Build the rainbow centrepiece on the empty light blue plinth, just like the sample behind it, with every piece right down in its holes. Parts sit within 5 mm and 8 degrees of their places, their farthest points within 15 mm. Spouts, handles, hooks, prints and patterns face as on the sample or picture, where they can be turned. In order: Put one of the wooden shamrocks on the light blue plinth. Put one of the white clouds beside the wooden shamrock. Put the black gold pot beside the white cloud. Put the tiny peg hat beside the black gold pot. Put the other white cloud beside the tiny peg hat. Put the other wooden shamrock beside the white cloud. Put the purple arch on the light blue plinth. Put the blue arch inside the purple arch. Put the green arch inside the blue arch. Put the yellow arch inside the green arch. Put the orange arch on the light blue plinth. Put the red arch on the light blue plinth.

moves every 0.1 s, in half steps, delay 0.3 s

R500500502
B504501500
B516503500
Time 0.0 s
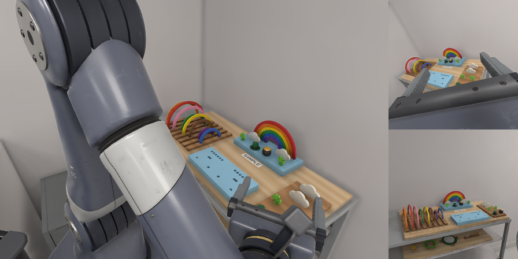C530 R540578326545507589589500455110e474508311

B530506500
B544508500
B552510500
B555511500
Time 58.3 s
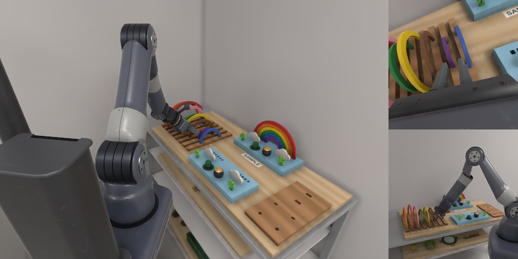C530 R502643493566566536548500412022e458528434

hold
R504504502
R510510504
R516516508500498500500
R520518512
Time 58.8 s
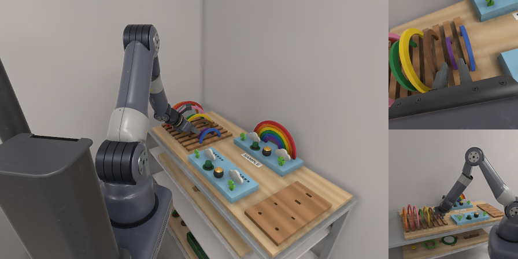C530 R503644495564565540552501415022e460528434

R520516510
R514510506
R506504502
hold
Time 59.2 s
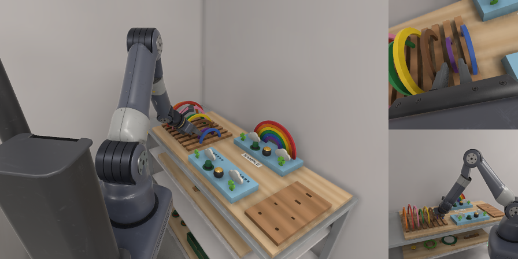C530 R506647497564566540553501415022e462531437

hold
R500500498500500500478
hold
R500498498
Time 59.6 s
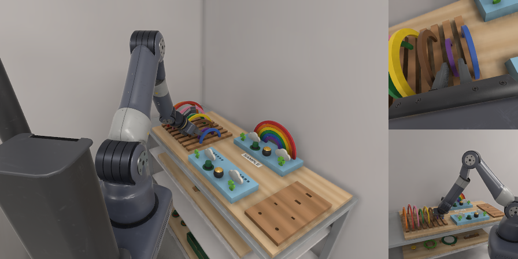C530 R508649498564565540553500415022e463533438

hold
hold
hold
R500494498
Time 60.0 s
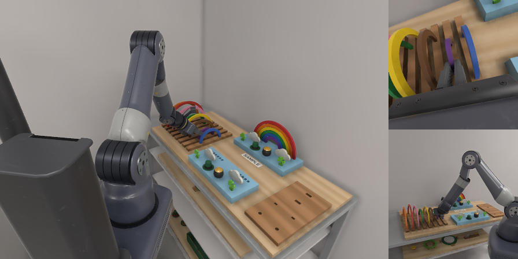C530 R508649498564566540553500415008e463533438

R500484498
R500470498
R502456496
R504440490500506500500
R510422480500516500500
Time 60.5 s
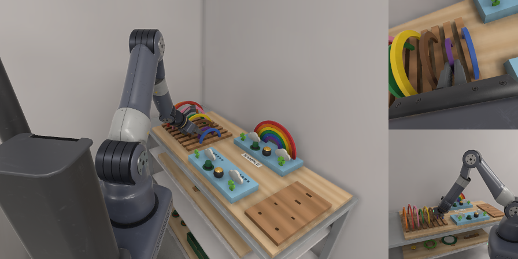C530 R508646498564566540553500415008e463532437

R517426468500526500500
R521442458500534500500
R523462455500536500500
R523478453500538500500
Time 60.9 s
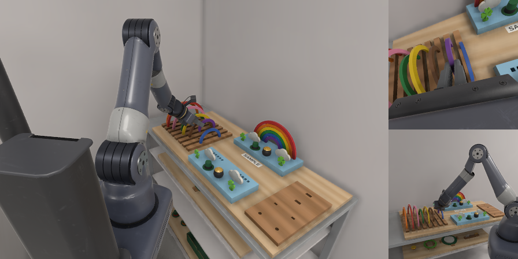C530 R509632495567565535546501411008e462524429

R525488453500540500500
R525494453500538500500
R523500453500538500500
R523504451498538500500
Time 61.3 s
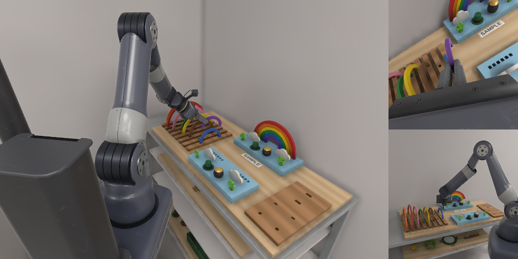C530 R514625486574566516520501402008e461520424

R521508452498538500500
R521510452500540500500
R521512452500540500500
R519514452500538500500
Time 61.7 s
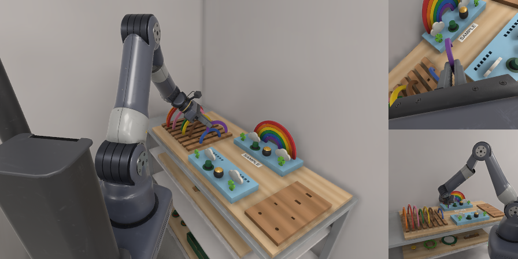C530 R519625476575566494492500400008e463521425

R519514452500538500500
R519514454500538500500
R519516452500538500500
R517516454500538500500
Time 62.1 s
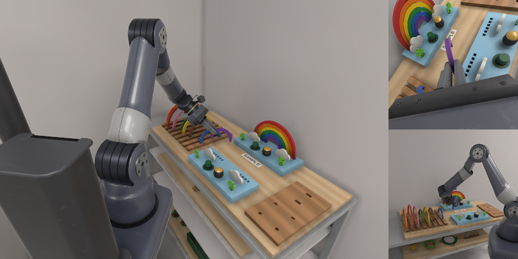C530 R523629465570566472463500407008e466524428

R517518454500538500500
R517518454500538500500
R515520454500538500500
R515522456500536500500
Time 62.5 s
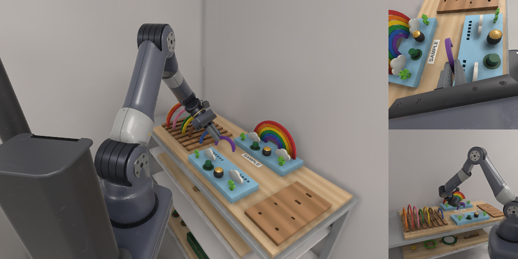C530 R527632456559566454438500421008e472528430

R513524464500530500500
R509520476500520500500
R504514488500510500500
R500506494
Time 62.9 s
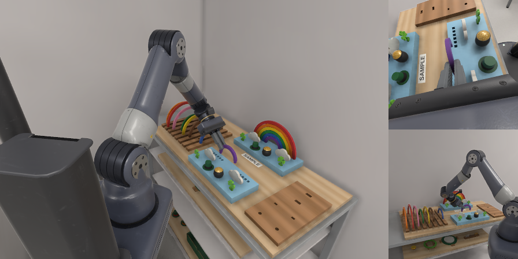C530 R530637446544566439419500441008e480532432

hold
hold
hold
R500506498
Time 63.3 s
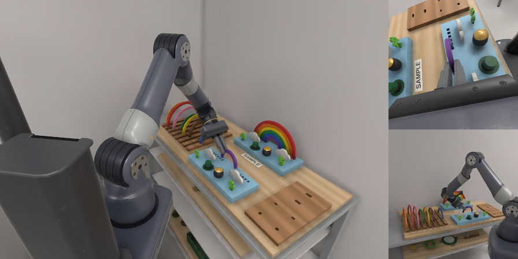C530 R531640444540566436415500447008e483535433

R500516498
R500520498
R500516498
R500514498
R500512498
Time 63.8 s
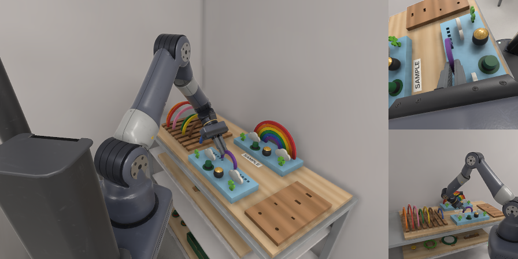C530 R531642444540566436415500447008e483536434

R500508498
hold
hold
hold
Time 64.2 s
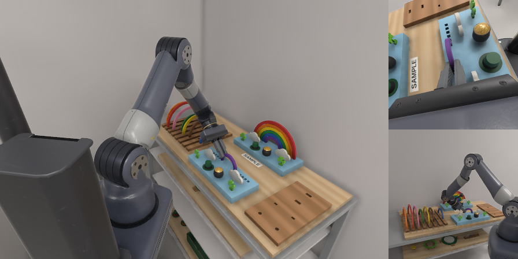C530 R531645444540566436415500447008e484538436

hold
R500500500500500500510
hold
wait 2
R500496498
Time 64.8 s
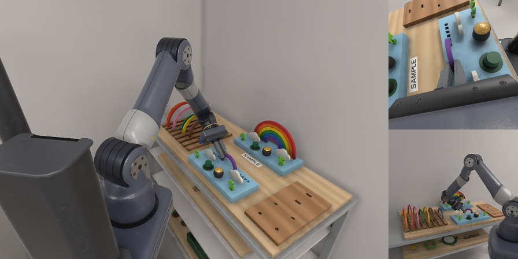C530 R531645444540565436415500447009e484538436

R498488502
R494476508
R486464520502490500500
R479458528502480500504
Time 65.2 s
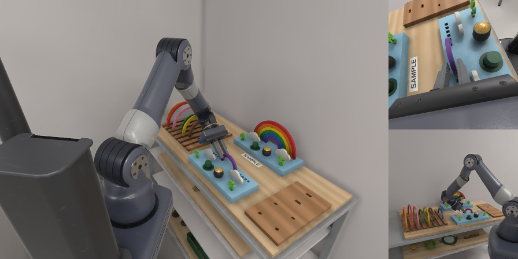C530 R531645444540566436415500447018e484538436

R477466531500472500500
R479478534500466500500
R479486534500462500500
R479492530500462500500
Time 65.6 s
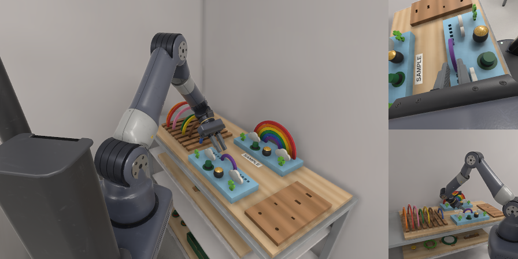C530 R529640447543566439418501443018e480534434

R479494530500462500500
R481498530500462500500
R481500530500462500500
R479500530500462500500
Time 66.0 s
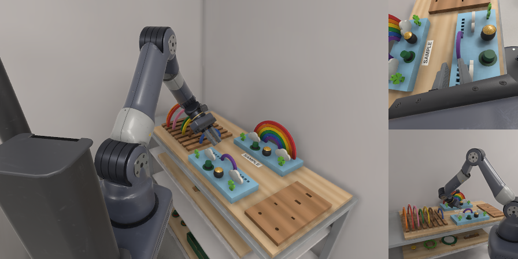C530 R524635455559566454438501422022e472529432

R479500530500462500500
R479502530500462500500
R479504528500462500500
R479504528500462500500
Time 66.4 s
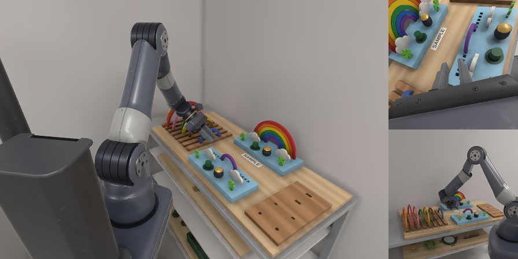C530 R520635462570566472462500407022e466527431

R479506528502462500500
R479506530502462500500
R479504528500464500500
R479504530500462500500
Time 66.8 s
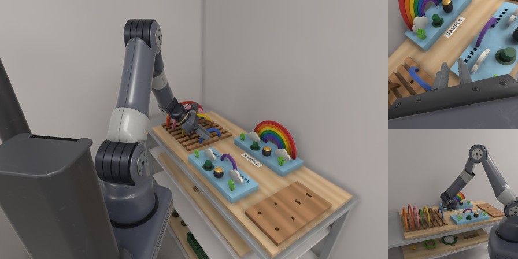C530 R516636468575566490487500401022e462524429

R479506530500462500500
R479508530500462500500
R479510532500462500500
R483512530500464500500
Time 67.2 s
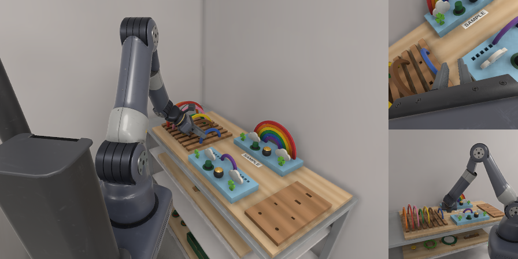C530 R511637475575566512516500401022e460523428

R491512524502474502500
R498510516502484502500
R502506508500492500500
hold
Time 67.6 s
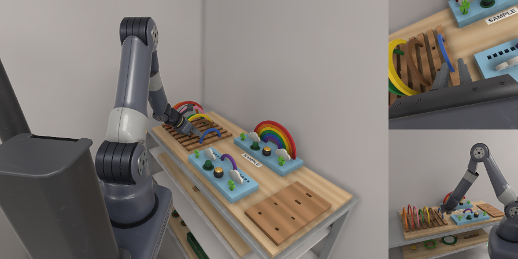C530 R506639483567565534546500411022e461523428

hold
R500498498
hold
R504502502
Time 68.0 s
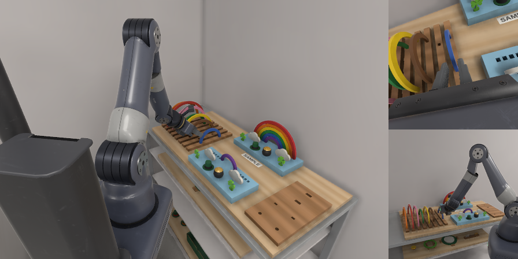C530 R506641485564566540552500415022e462524429

R510508504
R518516508
R522520513
R518516510
R512512504
R506504502
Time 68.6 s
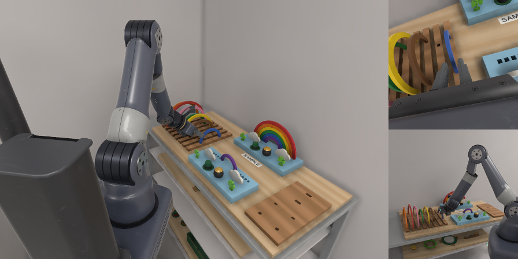C530 R507642486564566539552500415022e463526431

hold
hold
R500500498500500500478
hold
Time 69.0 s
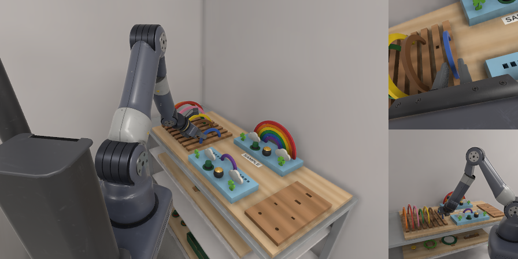C530 R511646488564566539552500415022e466528433

hold
hold
hold
hold
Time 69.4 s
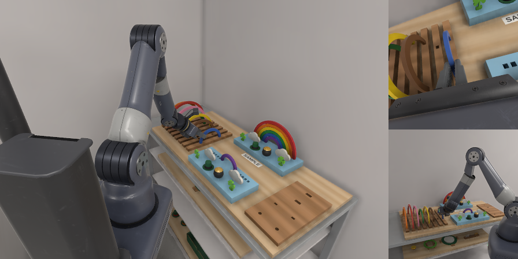C530 R511646488564566539552500415009e466528433

R500492498
R500484498
R500474498
R502462496500502500500
R506456488500510500500
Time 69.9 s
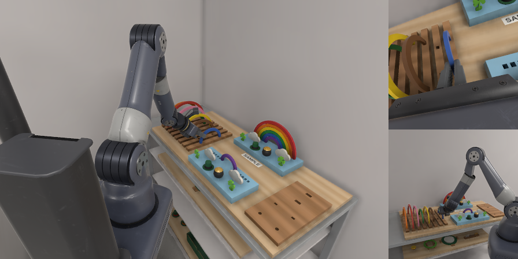C530 R511645488564566539552500415008e465528433

R515456476502524500500
R519464468500532500500
R519472464500536500500
R519478464500538500500
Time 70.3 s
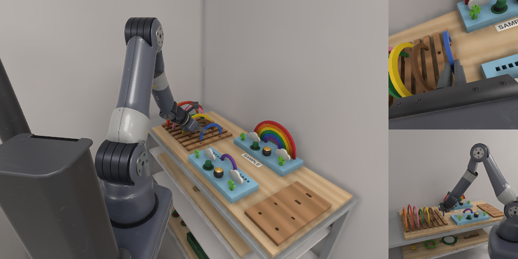C530 R512637486566566536548500412008e464523428

R521484464500538500500
R521488464500538500500
R519488462500538500500
R517490462500538500500
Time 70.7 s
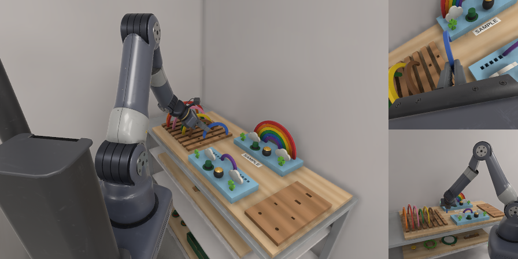C530 R516631479573566517522501402008e463521424

R517490462500538500500
R517492464500536500500
R517492464500536500500
R517494464500538500500
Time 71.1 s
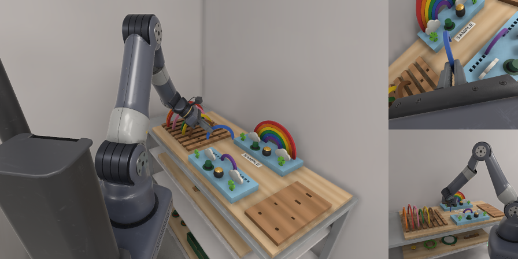C530 R520629471575566496494501400008e464521425

R515494464500538500500
R515494464498538500500
R515494464498536500500
R515496464500536500500
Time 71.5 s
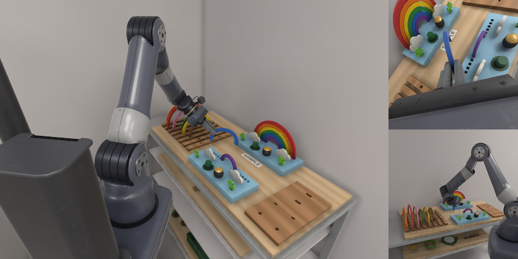C530 R523628464571566475466501406008e466523426

R515498464500538500500
R513502466500538500500
R513504466500538500500
R511508466500536500500
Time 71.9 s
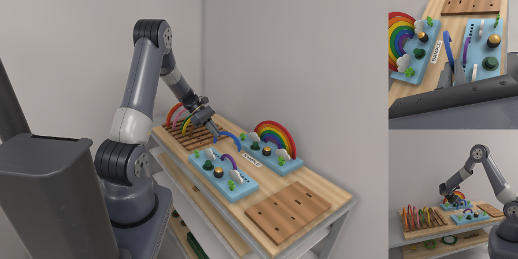C530 R526627456561566456442500419008e470525427

R511516468500534500500
R509522474500528500500
R506522484500516500500
R502518492500508500500
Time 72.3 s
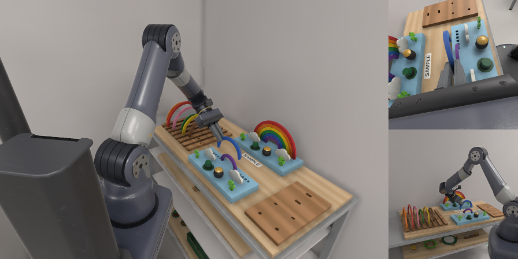C530 R529629449547566441421500438008e476528429

hold
hold
hold
hold
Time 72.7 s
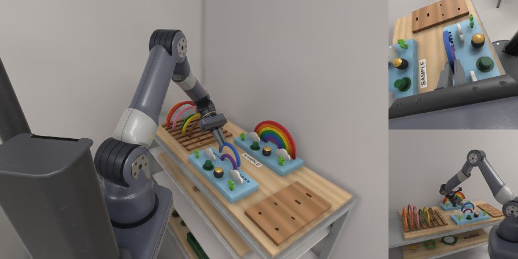C530 R530633446539566436415500448008e481532431

R500508498
R500520498
R500528498
R500530498
R500524498
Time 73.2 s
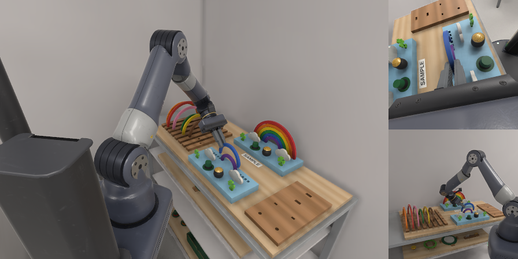C530 R530634446539566436415500448008e481532432

R500520498
R500514500
R500512498
R500506498
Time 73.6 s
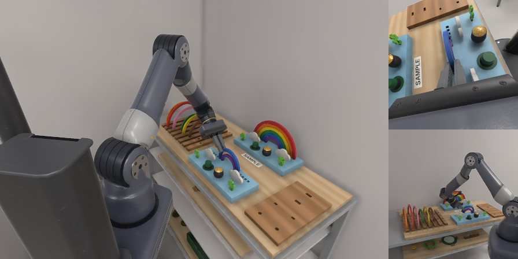C530 R530641446539566436415500448008e482536435

hold
R498500500502500500500
hold
R500500498502500500510
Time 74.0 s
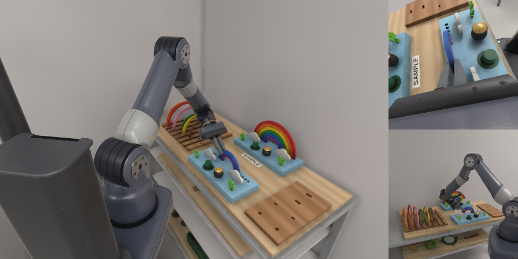C530 R530643446540566436415500448008e483537436

hold
hold
hold
R498496500
R496488504
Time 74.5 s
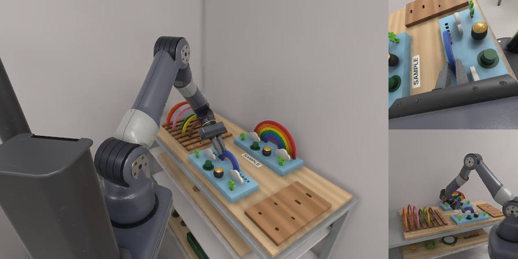C530 R530643446540566436415501448013e483537436

R492480510500498500500
R483468524500492500500
R473460537500486500504
R465462549500476500500
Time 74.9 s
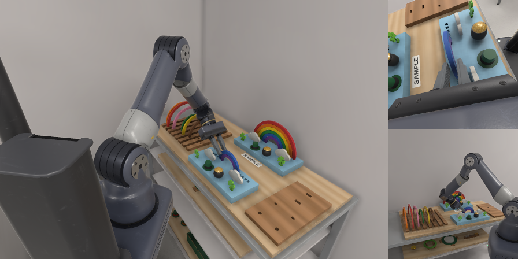C530 R529642447540566436415501448018e482537435

R461474553500468500500
R459484553500464498500
R459490551500464498500
R461494551500464500500
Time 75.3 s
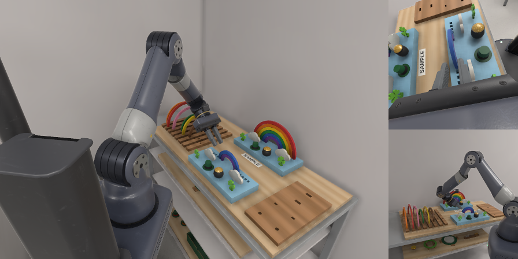C530 R524635454546566441421500439022e476533435

R463496549500464500500
R463498547500464500500
R463500547500464500500
R463502547500464498500
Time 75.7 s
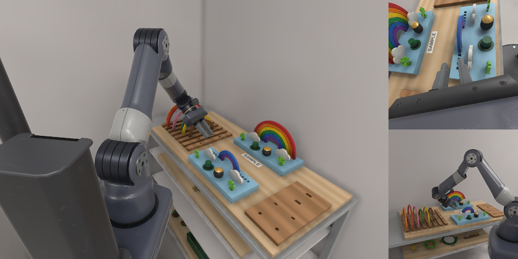C530 R515632467561566456441501420022e466531436

R463502549500464498500
R463502547500464500500
R463502547500464500500
R463502547500464500500
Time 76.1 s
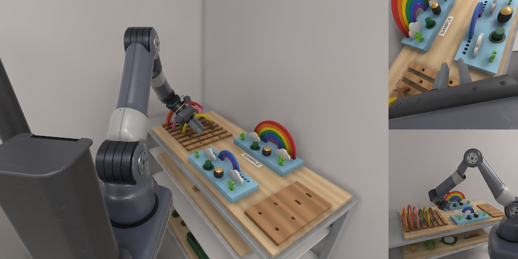C530 R507632477571565474464501407022e459530436

R463504549500464500500
R463504549500464500500
R463504547502466500500
R463504549502466500500
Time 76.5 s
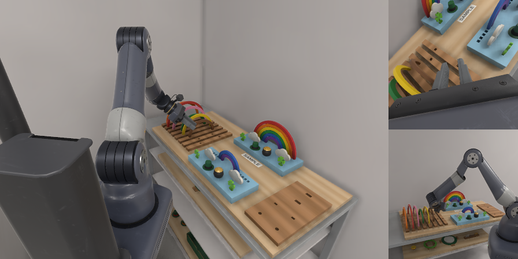C530 R500633487576564491487501401022e453530437

R463506551500464500500
R465508551500464498500
R465508551500464498500
R469510551500466500500
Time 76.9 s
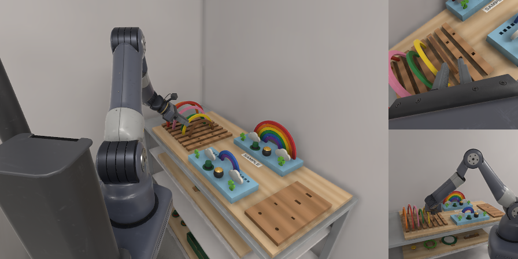C530 R490634500575564514518501402022e448531437

R477514549500468500500
R491514536500478500500
R501512522502488500500
R504506508
